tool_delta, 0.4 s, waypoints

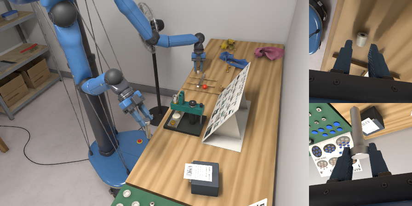R -100 664 735, 53 73 -43, 63 0 77, 33. L 227 891 1492, -3 99 -12, 99 1 -17, 32. Base. Camera 1717, -6 61 79, 100 10 0

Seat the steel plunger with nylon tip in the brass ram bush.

R500500499501500500467 L503500522499501501500 B500500500
